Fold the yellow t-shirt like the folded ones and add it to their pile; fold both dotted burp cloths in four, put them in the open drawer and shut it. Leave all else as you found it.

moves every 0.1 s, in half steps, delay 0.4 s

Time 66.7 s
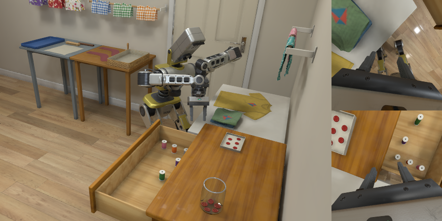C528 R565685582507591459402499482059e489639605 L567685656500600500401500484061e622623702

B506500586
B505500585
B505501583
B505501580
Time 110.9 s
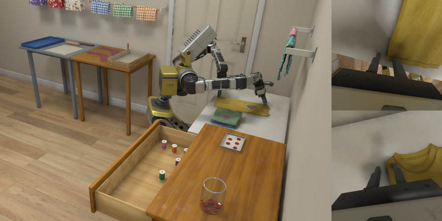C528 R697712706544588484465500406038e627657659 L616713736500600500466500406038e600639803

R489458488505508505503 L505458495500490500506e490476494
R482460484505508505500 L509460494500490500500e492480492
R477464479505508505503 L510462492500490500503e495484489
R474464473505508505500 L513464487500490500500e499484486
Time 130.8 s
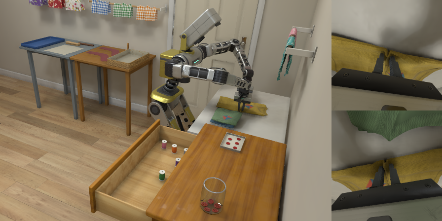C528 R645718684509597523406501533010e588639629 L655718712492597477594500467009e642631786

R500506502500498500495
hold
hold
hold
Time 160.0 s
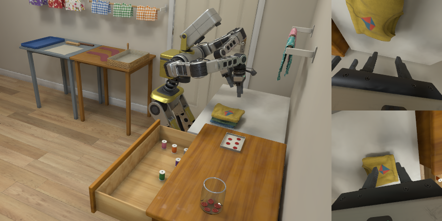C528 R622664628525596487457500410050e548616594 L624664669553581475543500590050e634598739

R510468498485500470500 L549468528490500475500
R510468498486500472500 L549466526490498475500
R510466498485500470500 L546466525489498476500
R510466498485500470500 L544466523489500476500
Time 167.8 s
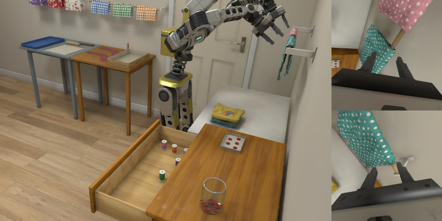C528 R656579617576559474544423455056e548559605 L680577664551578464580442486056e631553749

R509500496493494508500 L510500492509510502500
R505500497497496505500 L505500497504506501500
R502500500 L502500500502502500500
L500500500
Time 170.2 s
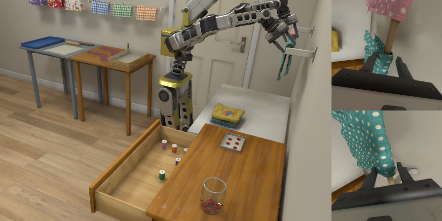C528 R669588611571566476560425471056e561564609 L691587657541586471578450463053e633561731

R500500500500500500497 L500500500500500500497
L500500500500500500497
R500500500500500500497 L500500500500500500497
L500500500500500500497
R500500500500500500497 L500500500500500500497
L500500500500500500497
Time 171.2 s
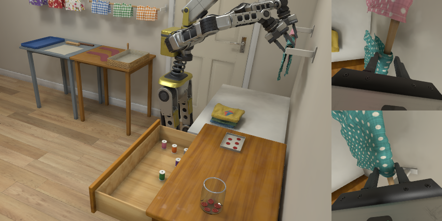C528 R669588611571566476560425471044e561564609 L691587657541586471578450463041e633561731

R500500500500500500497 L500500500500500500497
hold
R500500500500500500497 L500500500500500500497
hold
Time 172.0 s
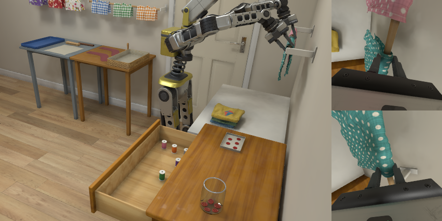C528 R669588611571566476560425471032e561564609 L691587657541586471578450463031e633561731

R500500500500500500497 L502498500500500500497
hold
R500502500500500502497 L502498500500500498497
hold
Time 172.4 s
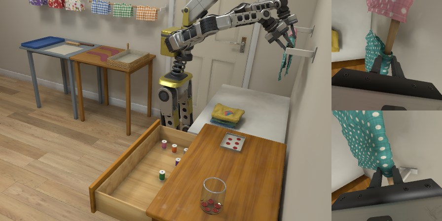C528 R669588611571566476560425471026e561564609 L691587657541586471578450463025e633561731

R498504500500500500497 L504496499498500498497
hold
R498504500500500502500
hold
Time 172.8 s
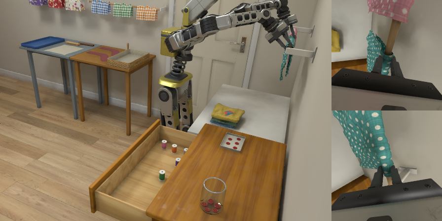C528 R669587611571566476560425471021e561564609 L690587657541587471579451463021e633561732

hold
hold
hold
hold
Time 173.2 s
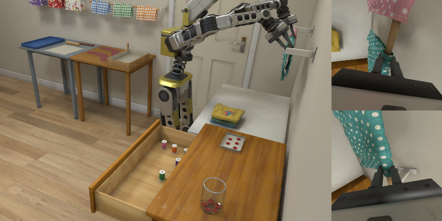C528 R669587610571566476560425471021e561564609 L690587657541587471579451463020e633561732

R498502500
R498500500 L502494500
R496500501 L500494500
R496498501 L500492500
R496496501 L498492500
R494494501 L497490503
hold
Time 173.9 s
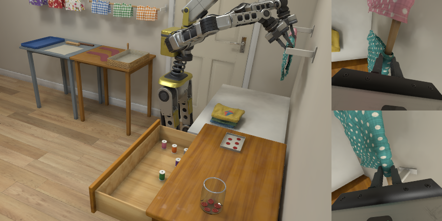C528 R669587610571566476560425471021e561564609 L690587657541587471579451463020e633561732

R493492504 L497488503500500498500
L495486503
R493490504 L495486503
R491490504 L495488503
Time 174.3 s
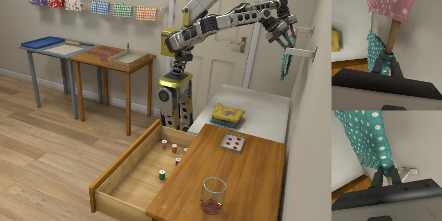C528 R669587611571567476560426471021e560564609 L690587657541587471579451463020e633561733

R491490504 L498494502500500498497
L498500500
R498498500500500500497 L498502500500500500497
hold
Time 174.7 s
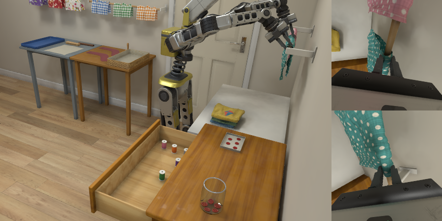C528 R668587611570567476560426471020e560564609 L690585657541586471578450463018e632560733

R500500500500500500497 L500502500500500500497
hold
R502502498500500500497 L502502500502500500497
hold
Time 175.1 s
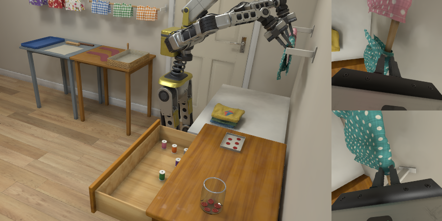C528 R668586611571566476560426471016e560563609 L689585657542586470578450463012e632560733

R503502497500500500497 L502502498500500502497
hold
R504504499500500500497
R502502500
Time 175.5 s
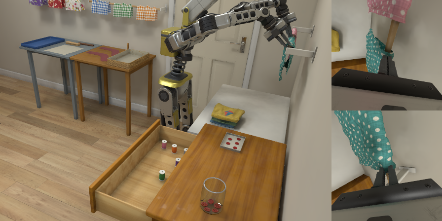C528 R667585611571566476560425471005e559563609 L689585658542586471578450463000e632560733

hold
hold
hold
R502504500500500502507
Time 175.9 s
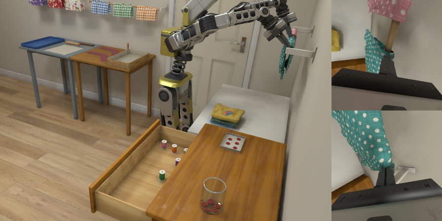C528 R667585611571566476560425471002e559563609 L689585657541586471578450463000e632560732

hold
R502504500500500500500
hold
hold
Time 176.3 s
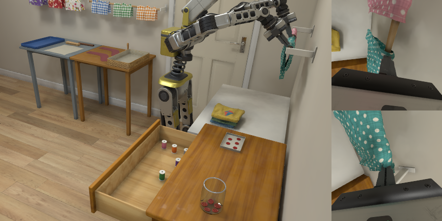C528 R667585611571566476560425471002e559563609 L689585657541586471578450463000e632560732

hold
hold
hold
hold
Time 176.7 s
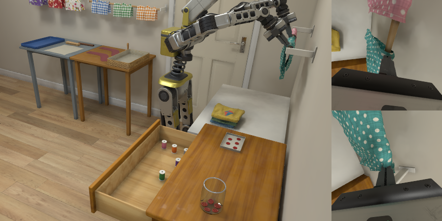C528 R667585611571566476560425471002e559563609 L689585657541586471578450463000e632560732

hold
hold
hold
hold
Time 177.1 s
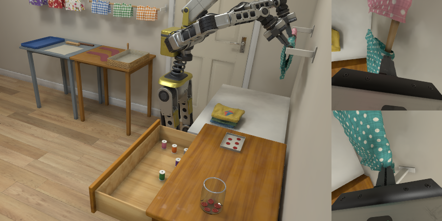C528 R667585611571566476560425471002e559563609 L689585657541586471578450463000e632560732

L502502500500500500517
hold
hold
hold
hold
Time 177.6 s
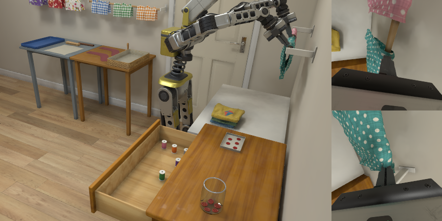C528 R667585611571566476560425471002e559563609 L689585657541586471578450463016e632560732

hold
hold
hold
hold
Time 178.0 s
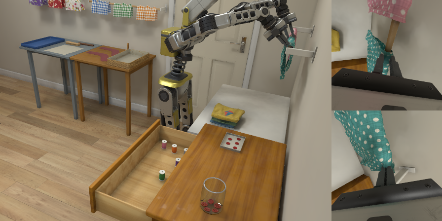C528 R667585611571566476560425471002e559563609 L689585657541586471578450463017e632560732

L502502500
L503504497
L503506497
L503506497
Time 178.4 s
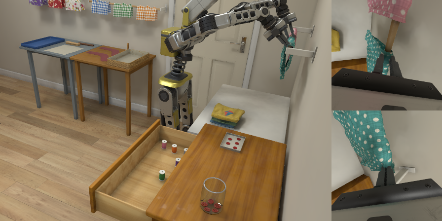C528 R667585611571566476560425471002e559563609 L689585657541586471578450463017e632560732

L503506497
hold
hold
R503502497
hold
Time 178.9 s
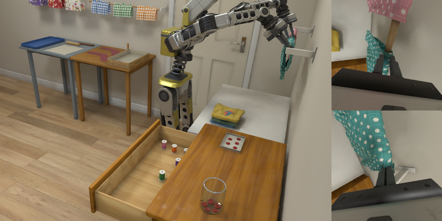C528 R667585611571566476560425471002e559563609 L690585657541586471578450463017e632561732

hold
hold
hold
hold
hold
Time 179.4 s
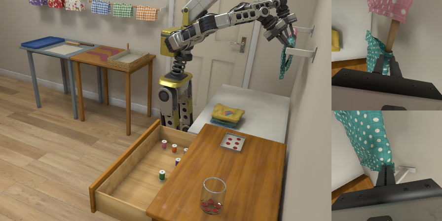C528 R667585611571566476560425471002e559563609 L690586657541586471578450463017e632561732

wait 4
L503506497
L503506497500500500496
hold
hold
hold
L505506497500500500496
L505506497500500500496
L505508497500500500494
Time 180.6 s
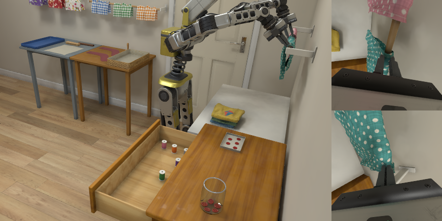C528 R667585611571566476560425471002e559563609 L689586657541586471579450463014e632561732

L505508497500500500494
L505508497500500500494
L511510495500500500495
R506504499
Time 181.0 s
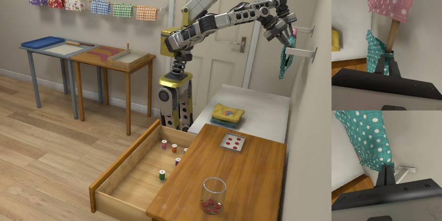C528 R667585611571566476560425471002e559563609 L689585657541586471579450463012e632561732

L511508495
L509506496
hold
hold
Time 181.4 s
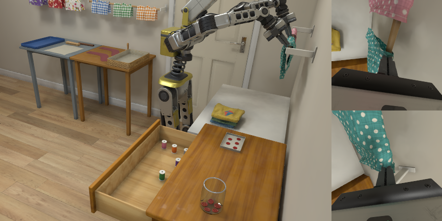C528 R667585611571566476560425471002e559563609 L688585657541587471579451463002e632560732

hold
hold
hold
hold
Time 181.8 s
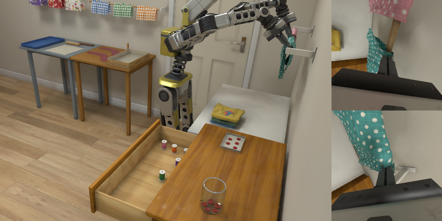C528 R667585611571566476560425471002e559563609 L688585657541587471579451463002e632560732

hold
hold
hold
hold
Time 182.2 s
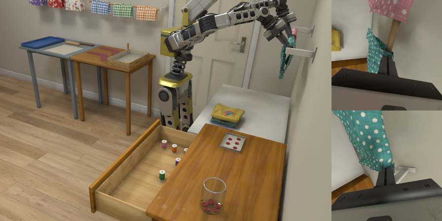C528 R667585611571566476560425471002e559563609 L688585657541587471579451463002e632560732

hold
hold
R502496500500500502490 L508500498500502498500
R498490500 L504492501499502496500
R492482502502500502500 L499484504497502495500
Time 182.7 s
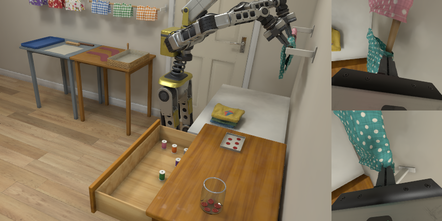C528 R667585611571566476560425471002e559563609 L688585657541587471579451463002e632560732

R487474505502500502500 L492474508497502495500
R483472506502500502500 L486470509497502495500
R483474508501500504500 L483474508496500493500
R483476506 L486478509496500493500
R481478508500500502500 L484478510496500493500
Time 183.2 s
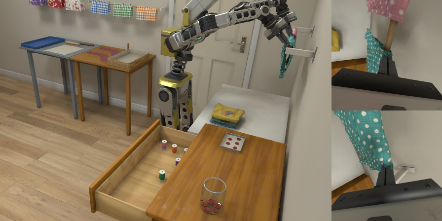C528 R666581612570567476561426471002e559562609 L688582658543585469577447463002e632559735

R479478509502500502500 L482478510497500495500
R479478509 L479478509498500492500
R477480509500500502500 L478480511496500493500
R477482509 L478482511496500493500
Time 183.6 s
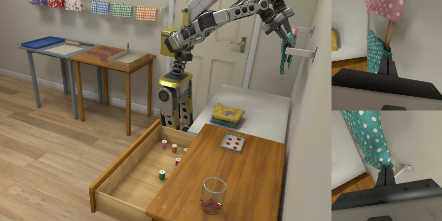C528 R662577613569569477562428471002e557559610 L686577660547582467574443464002e631555741

R480482511500500502500 L480484511497500495500
R481486508 L482488510499500496500
R485492505502500502500 L485492507499500496500
R491494504 L489494505
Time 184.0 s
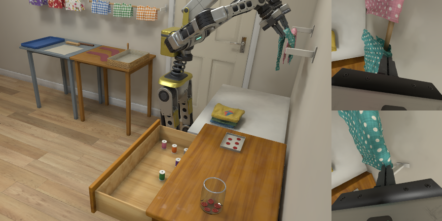C528 R657572615568570477563428470002e554557610 L681572662552578465571438466002e630552746

R495496503 L494498501498500498500
hold
hold
hold
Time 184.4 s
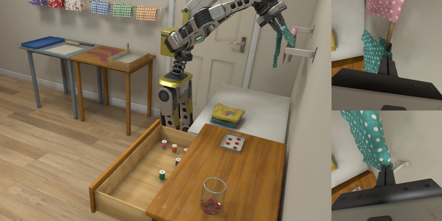C528 R654570617567571478564429469002e552556609 L678570664554576465569436466002e629550749

hold
hold
hold
hold
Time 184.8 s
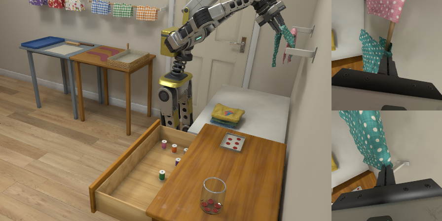C528 R654569617567571478564429469002e552556609 L677570664554576464569435467002e629550750

hold
hold
hold
hold
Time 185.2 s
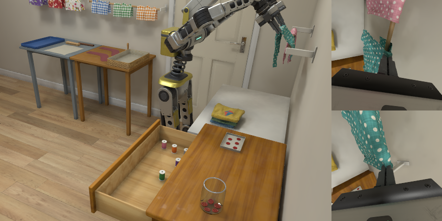C528 R654569617567571478564429469002e552556609 L677570664554576464569435467002e629550750

hold
hold
hold
hold
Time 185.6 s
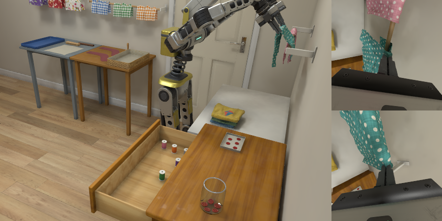C528 R654569617567571478564429469002e552556609 L677570664554576464569435467002e629550750

hold
hold
R493498504 L491496506500500498500
R483498508 L482494510
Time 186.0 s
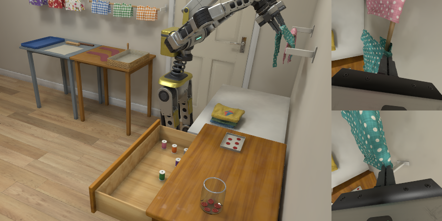C528 R654569617567571478564429469002e552556609 L677570664554576464569435467002e629550750

R470496513 L470494515499500496500
R465496516 L463494516499500496500
R463496516 L461494519499500496500
R463498516 L463496518497500497500
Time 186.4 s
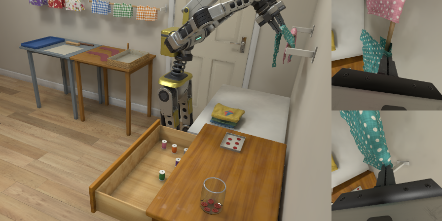C528 R652569618567571478564429469002e551555609 L675570665555575464568435467002e628550752

R465498516498502502500 L463498518497500497500e486488530
R465498516 L463498518499500496500
R465500516e472490496 L463498518499500496500
R465500516 L465500516497500497500
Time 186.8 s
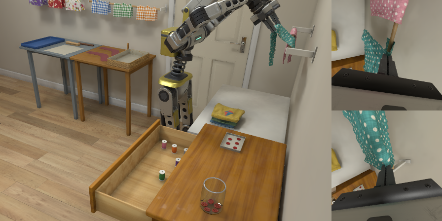C528 R644569621568570478564429469002e545554606 L668568669557573463566432468002e627548758

R465504516 L465502516
R467506518 L467504516500500498500
R467510516 L465510516
R467514516 L465514516
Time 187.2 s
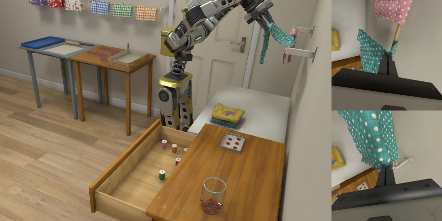C528 R638568624567571477564429469002e540553606 L661568672559571462564430469002e624546764

R467518516 L467518516
R467522516 L467522516
R467526516 L469526517
R467526516 L469526515
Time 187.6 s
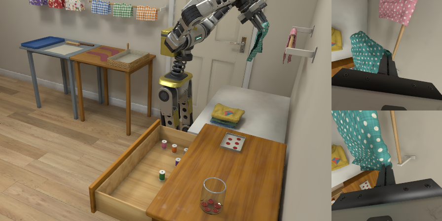C528 R631570627567571477564429469002e535553604 L653570676560570462563429469002e622545768

R470524515 L472524512e490496512
R476522511 L476522511
R483518508 L481518508
R489512507 L489514507
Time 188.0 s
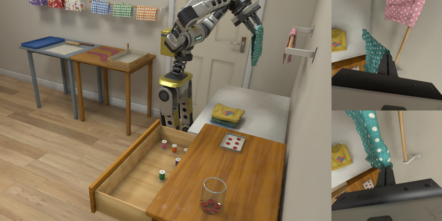C528 R624575631567571477564429469002e530554602 L646575679560570462563429469002e622545772

R495508503 L495508503
hold
R500500500
Re495496503
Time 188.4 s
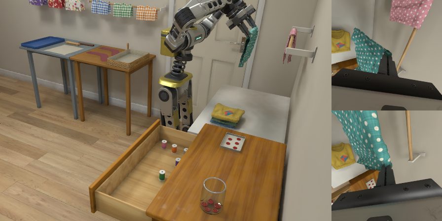C528 R619579633567571477564430469002e528555600 L642579681560570462564429469002e621545773

hold
hold
hold
hold
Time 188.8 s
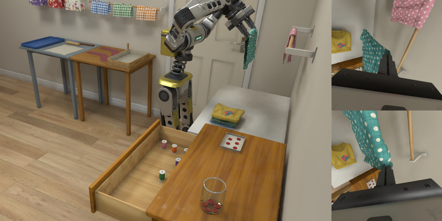C528 R618580633567571477564430469002e528555601 L641579682560570462564429469002e621545774

hold
hold
hold
hold
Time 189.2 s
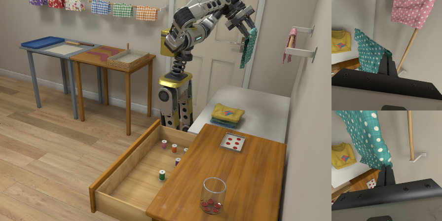C528 R618580633567571477564430469002e527555601 L641579682560570462564429469002e620545774

hold
hold
hold
hold
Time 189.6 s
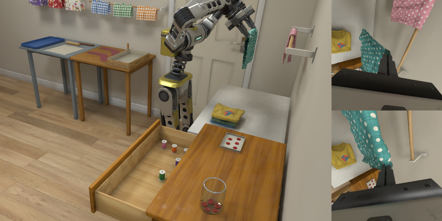C528 R618580633567571477564430469002e527555601 L641579682560570462564429469002e620545774

hold
hold
hold
hold
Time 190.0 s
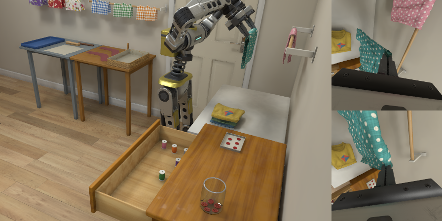C528 R618580633567571477564430469002e527555601 L641579682560570462564429469002e620545774

hold
hold
hold
hold
